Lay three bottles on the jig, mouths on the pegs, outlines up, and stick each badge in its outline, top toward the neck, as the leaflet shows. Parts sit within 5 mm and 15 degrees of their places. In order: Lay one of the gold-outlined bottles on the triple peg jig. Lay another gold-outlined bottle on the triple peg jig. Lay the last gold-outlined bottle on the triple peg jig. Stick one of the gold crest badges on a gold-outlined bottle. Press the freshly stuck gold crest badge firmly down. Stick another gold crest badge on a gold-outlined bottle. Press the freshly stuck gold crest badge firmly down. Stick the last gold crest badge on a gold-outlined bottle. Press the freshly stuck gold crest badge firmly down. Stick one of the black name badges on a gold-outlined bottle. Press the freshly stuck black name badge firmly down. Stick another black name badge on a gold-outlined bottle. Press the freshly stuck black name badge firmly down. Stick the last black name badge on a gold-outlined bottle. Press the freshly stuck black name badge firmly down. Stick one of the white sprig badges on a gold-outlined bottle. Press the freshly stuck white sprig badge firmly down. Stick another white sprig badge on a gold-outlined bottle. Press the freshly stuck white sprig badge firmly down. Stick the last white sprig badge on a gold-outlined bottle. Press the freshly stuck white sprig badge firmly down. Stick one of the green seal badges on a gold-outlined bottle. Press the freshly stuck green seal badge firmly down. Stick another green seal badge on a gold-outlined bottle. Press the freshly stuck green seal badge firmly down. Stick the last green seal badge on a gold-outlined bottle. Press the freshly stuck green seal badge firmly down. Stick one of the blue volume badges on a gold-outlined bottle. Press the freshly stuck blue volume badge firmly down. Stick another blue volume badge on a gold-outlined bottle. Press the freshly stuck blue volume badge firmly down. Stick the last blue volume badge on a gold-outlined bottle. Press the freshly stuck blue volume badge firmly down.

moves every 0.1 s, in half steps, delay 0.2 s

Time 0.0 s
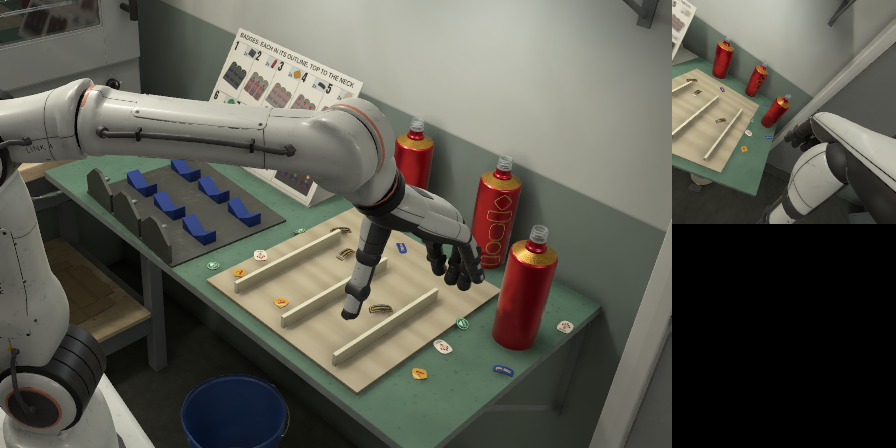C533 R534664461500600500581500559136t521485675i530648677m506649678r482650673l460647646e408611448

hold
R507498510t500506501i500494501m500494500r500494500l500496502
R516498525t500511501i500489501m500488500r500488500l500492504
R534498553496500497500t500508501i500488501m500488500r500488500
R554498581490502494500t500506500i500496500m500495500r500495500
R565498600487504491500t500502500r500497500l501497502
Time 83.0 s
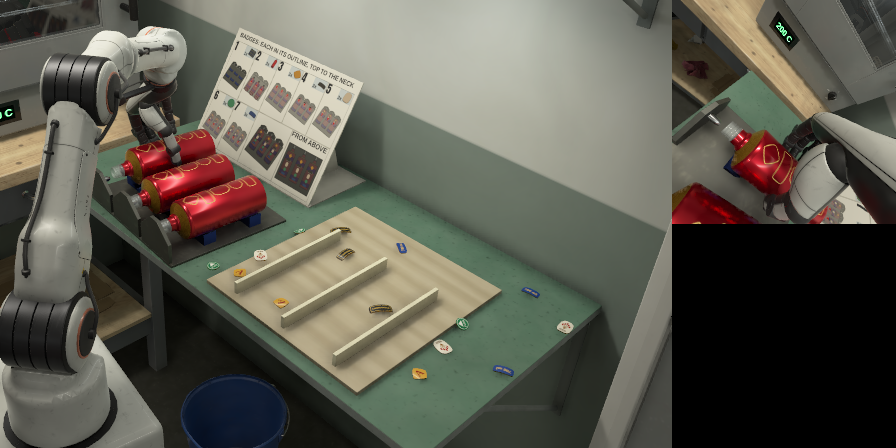C533 R420720647531595500436520575076t522517677i530614678m506614678r482611673l461611655e415629525

R498506496
R498506496
R499494498
hold
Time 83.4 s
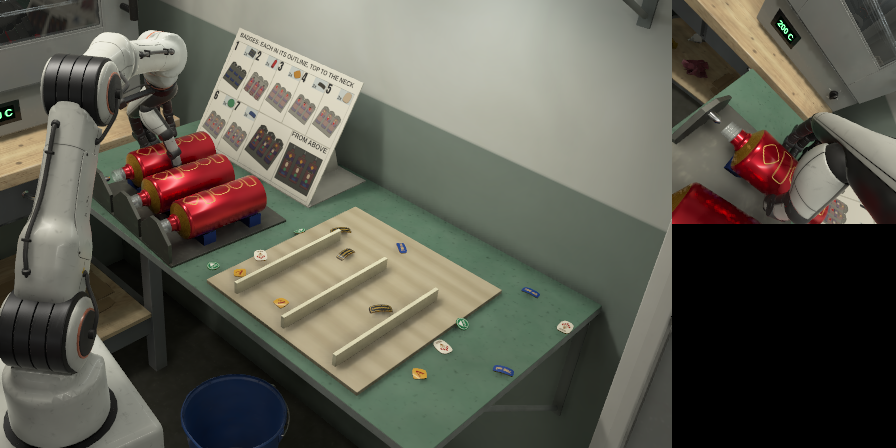C533 R420722647531595501436520575076t521517677i530614678m506614678r482611673l461611655e415629525

hold
R500494496
hold
hold
R495494494
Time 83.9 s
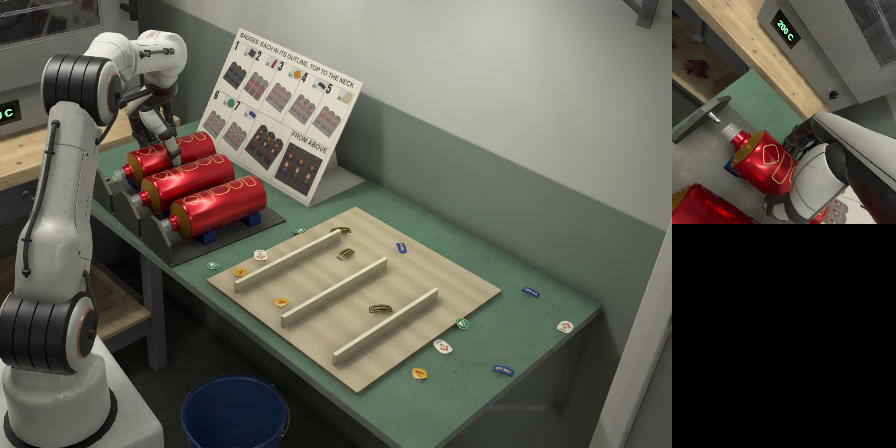C533 R420722647531595500436520574076t521517677i530614678m506614678r482611673l461611655e415629525

R490494487
R483494482
R479494479
R480494481
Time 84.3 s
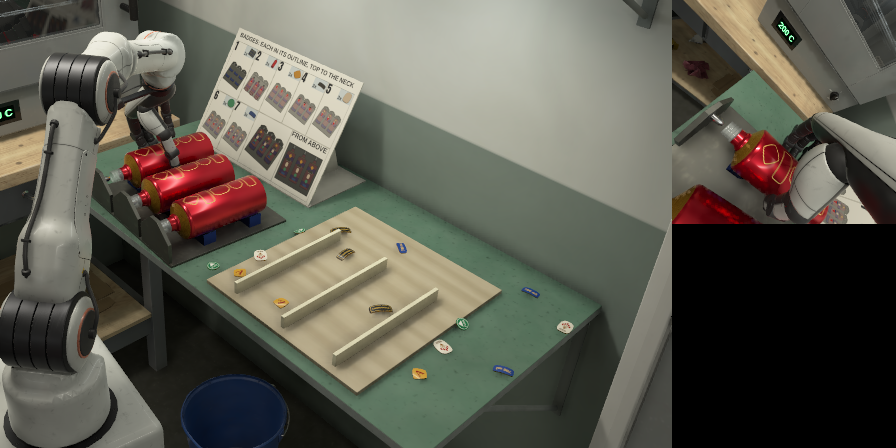C533 R419722646531595501436520574076t521517677i530614678m506614678r482611673l461611655e414628524

R483494484
R490494489
hold
hold
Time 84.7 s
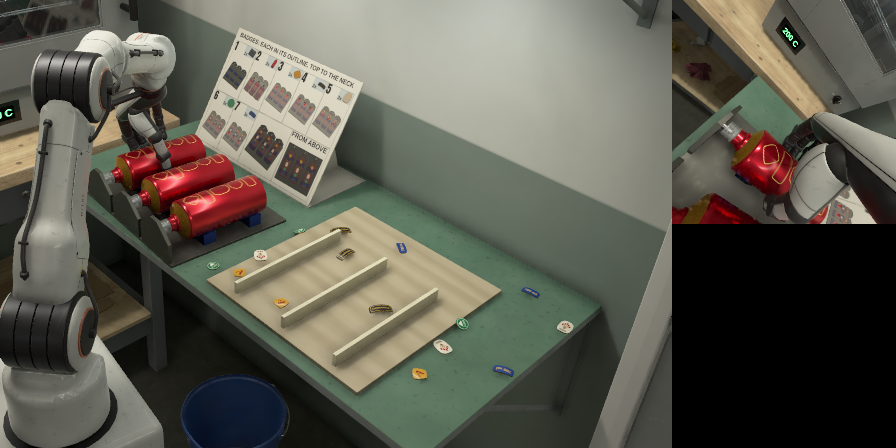C533 R415722643531595501436520574076t522517677i530614678m506614678r482611673l461611655e413626521

hold
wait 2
R502494499
hold
hold
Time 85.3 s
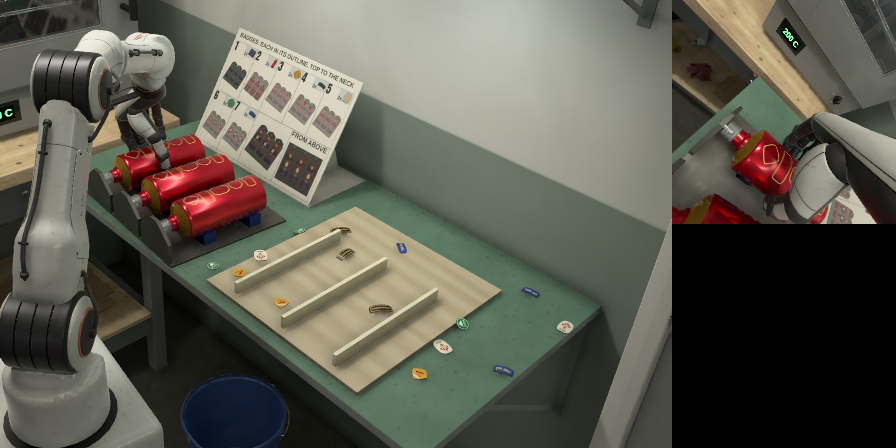C533 R415722643531595500436520574076t522517677i530614678m506614678r482611673l461611655e413626521

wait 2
R502496499t499524497i500487499m501491498r500496499
Rt500508500i500496500m500497500r500499500
Rt500499500i500501500m500501500r500501500l500501500
Rt500499500i500501500m500501500r500501500l500502500
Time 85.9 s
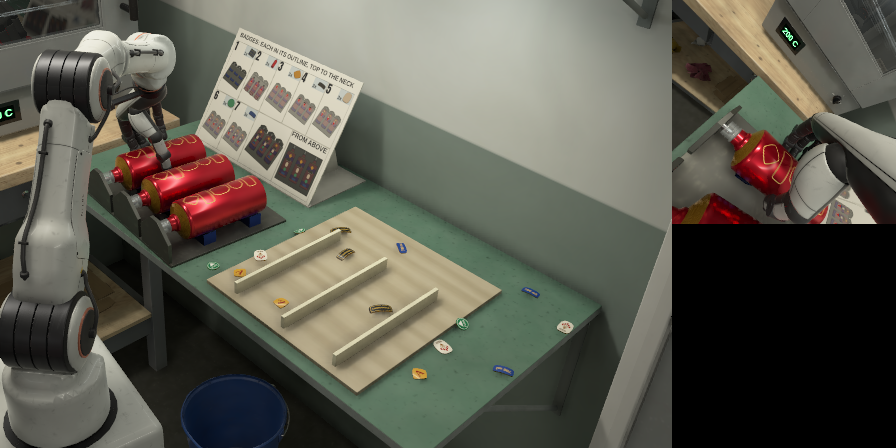C533 R415722643531595500436520574076t521517677i530614678m506614678r482611673l461611655e413626521

Rt500499500i500502500m500502500r500502500l500503500
Rt500498500i500502500m500502500r500503500l500503500
Rt500495500i500505500m500505500r500507500l500507500
Rt500496500r500508500
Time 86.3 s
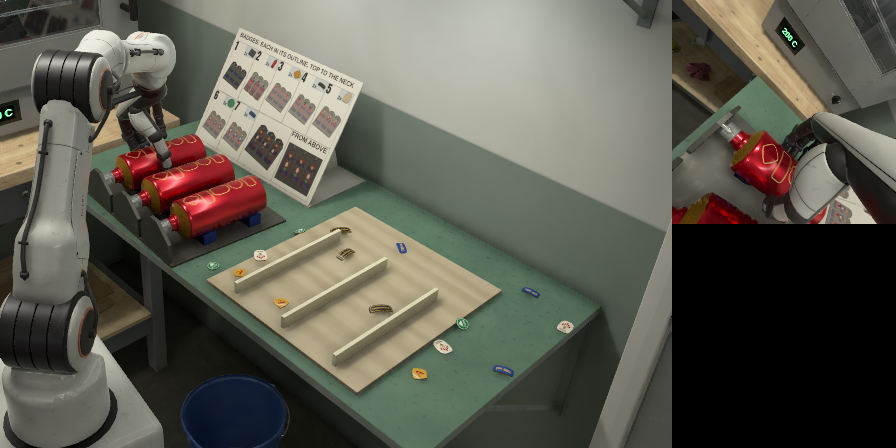C533 R415721643531595501436520574081t522515677i530617678m506617679r482613673l461613655e413626521

Rt500498500i500502500l500505500
Rm500501499l500504500
Rt500501500m500500499l500504500
R497484495
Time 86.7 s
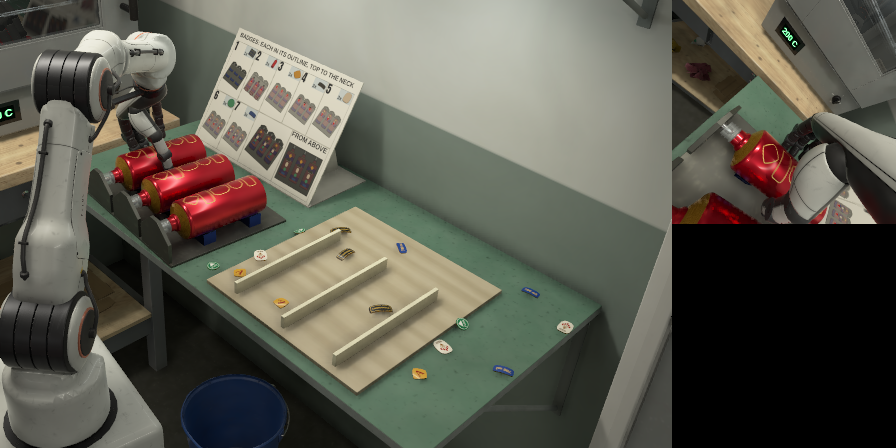C533 R415721643531595501436520575089t522511677i530621678m506621679r482621673l461621655e413626521

R495464494501500502500
R501432488501500513500
R513414481500502524500
R528410476500502529500
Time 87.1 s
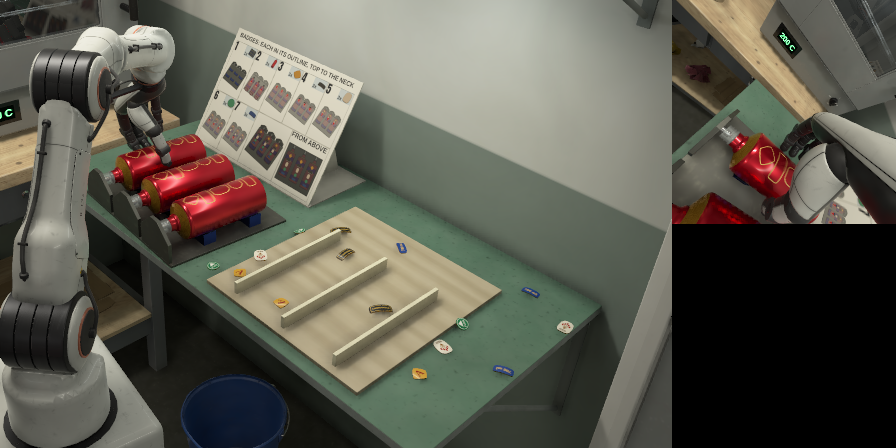C533 R414716642529596501436519574088t522512677i530621678m506621678r482622673l461624655e413625520

R532424474499502527500
R526448479497502517500
R516470486
R507486492
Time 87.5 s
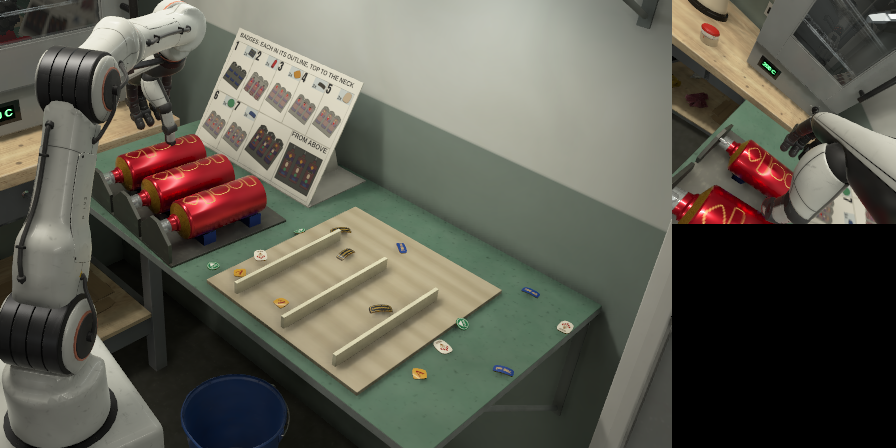C533 R419699638511599502434506575088t522512677i530621678m506621678r482622673l461624655e417622514

hold
R501498497500500500500
hold
hold
hold
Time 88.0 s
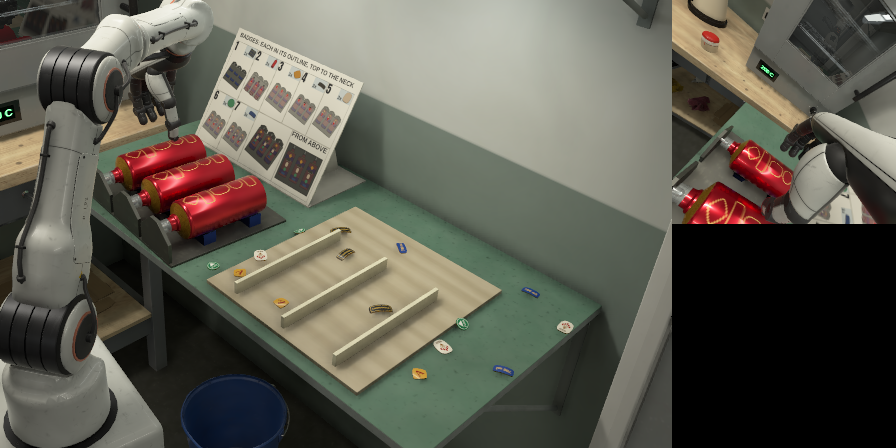C533 R420697637510600500435506575088t522512677i530621678m506621678r482622673l461624655e418622514

Rt500497500i499504501m500493498r500498500
Rt500489501i496513501m500470486r501477494l501491501
Rt500481500i494520500m501451460r502446469l506454492
Rt500479499i493518499m502453440r503443441l509432462
Rt500484497i495512497m502473452r503463438l507446436
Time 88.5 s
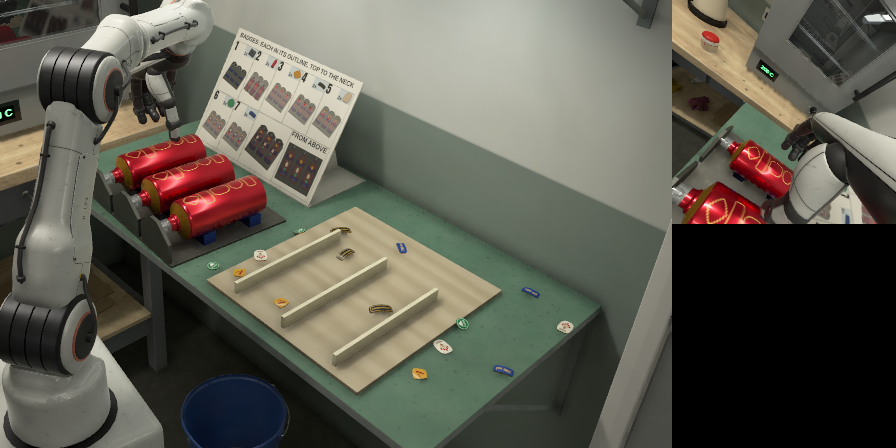C533 R421697637510600500435506575090t521504678i528631679m506600669r482606669l462618656e418622514

Rt500491498i497507498m501491476r502488459l503479444
Rm501497490r501498484l499501471
Rm500500492l500501492
Rr500500497l501500497
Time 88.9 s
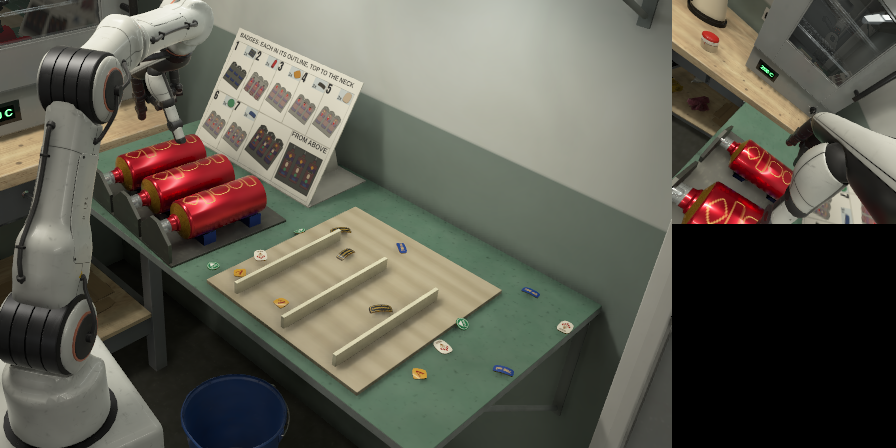C533 R421697637510600500435506575097t521485675i522644678m508562613r486556601l470554592e418622513

R502498495t500503501i500496501r500501495l501500496
R511498481t500509501i500491501
R523500465496504502500t500511501i500489500l500501498
R540500448486522509500t500511501i500493499r500500499
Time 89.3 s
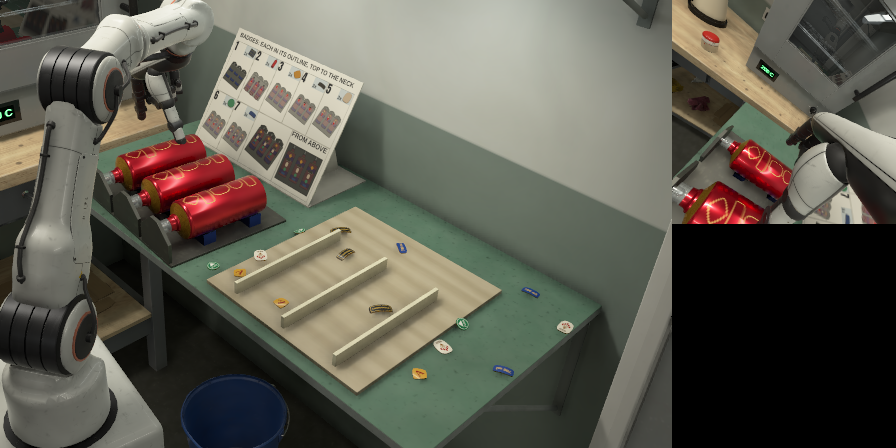C533 R421697636510600500435506575095t521486676i522641678m508562606r486557596l470555586e418622513

R551502440473542517500t500512500
R556502436466552521500t500512500i500494499
R558504435464556522500t500510500i500490500
R555504439465558519500t500511500i500489500
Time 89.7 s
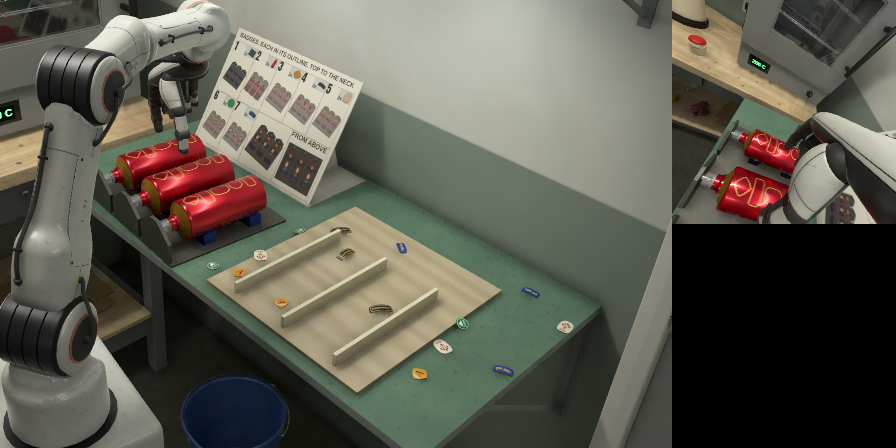C533 R430698624499599486451512587074t522502677i522631678m508562606r486557594l470556585e420619508

R553506440462560518500t500511500i500488500
R549506444463560515500t500510500i500489496
R548508447463562515500t500508497i499489489
R544506448464564513500t500508491i501488480
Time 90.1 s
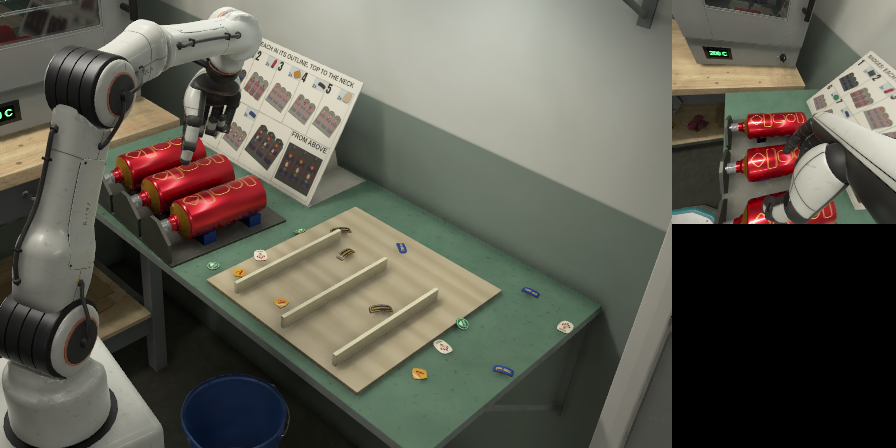C533 R440699610473591467489531594053t522515677i522616678m508562606r486557594l470556585e424619506

R542508449464564513500t501510483i502489483
R540508453463562511500i502490490
R538508453464562508500t500503491i500497498
R535508453463564506500t501506493i501496499
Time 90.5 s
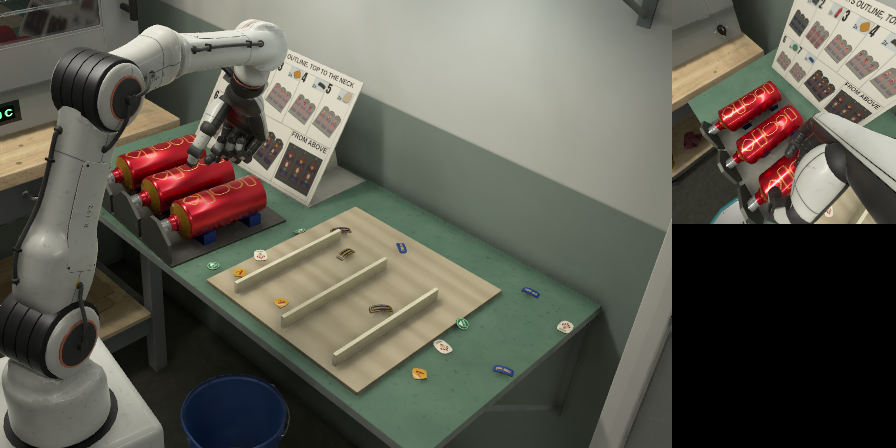C533 R448700599447577465528555578032t523528664i523600658m508562606r486557594l470556585e427618504

R532506452465562505500t501505495
R532506452467564505500
R531506452466562503500t501502499
R531506452465564501500
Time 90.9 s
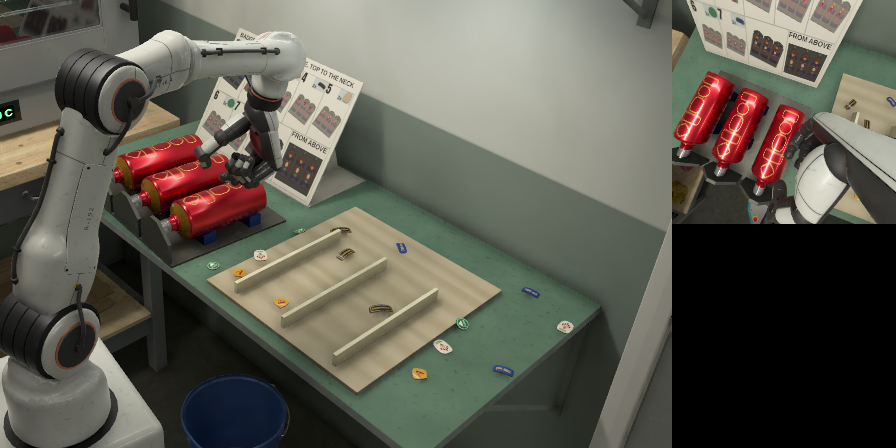C533 R455701590427565478554574540024t523534655i524595656m508562605r486557594l470556585e429618501

R529508453464564499500
R527506454464562499500t500504499i500497499m500500499r500500498l500500499
R525504455466562498500t500503500i500499500m501500500r500500499l501500500
R526506452464564495500t500502500i500498500
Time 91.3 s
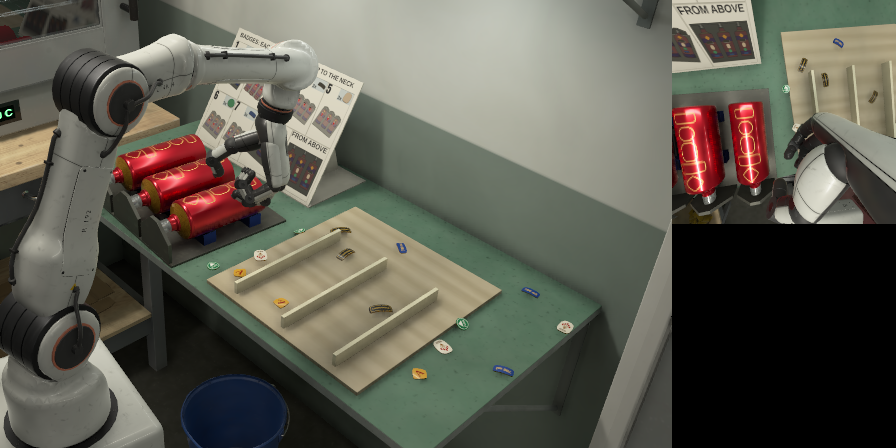C533 R461703581421562501561578490022t524535655i525595656m508562605r486557594l470556585e429617498

R524506453464562495500t500505499i500496499m500500497r500501497l500500497
R523506454464562495500t499500500i500499500m499500500r500500501l499500500
R523506454463562493500t500500501i500502501r500500501l500500501
R524506453463562491500m500500502
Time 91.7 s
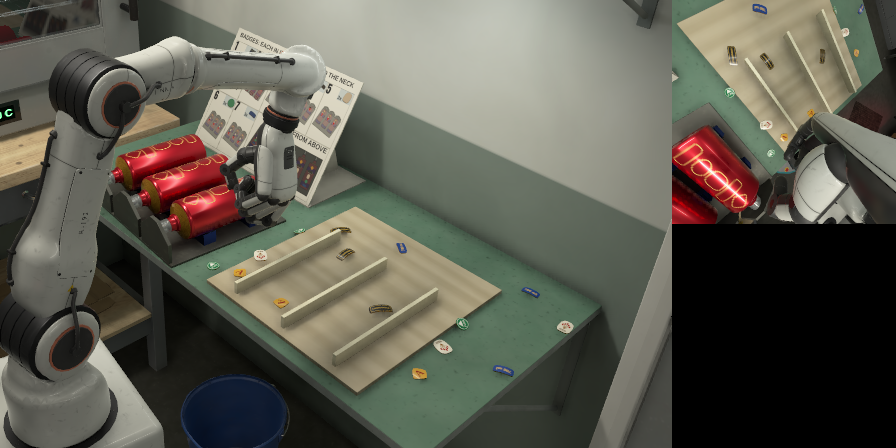C533 R467704573429567523547568444015t524540654i525591655m509562603r486558592l470556583e429616495

R524508453463562491500
R523510454464560488500
R524514453461560487500
R527516454463560487500
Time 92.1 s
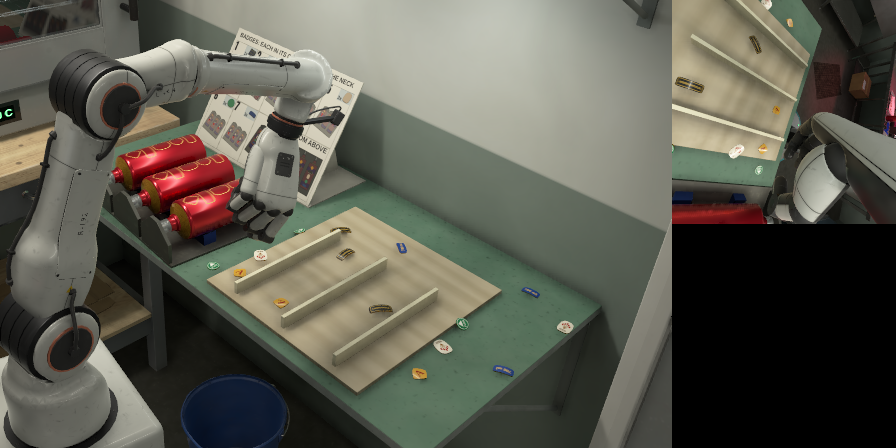C533 R474706563449579534514547413018t524539655i525594657m509562605r486557594l470556585e430616494

R529518453463560487500
R528522451462560485500
R530530451462558485500
R531538452462554485500
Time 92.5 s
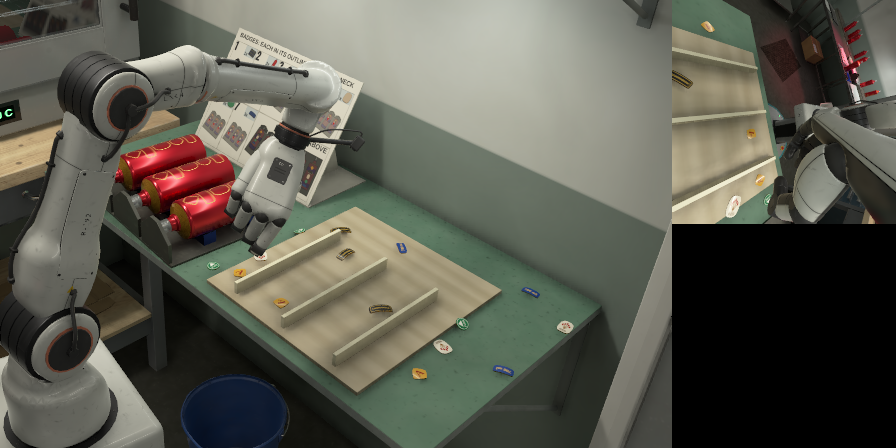C533 R481711553473592528475521406018t524539655i525594657m509562605r486557594l470556585e432616495

R528546456464552484500
R523550465468546484500
R516548477474536488500
R507540488483520492500
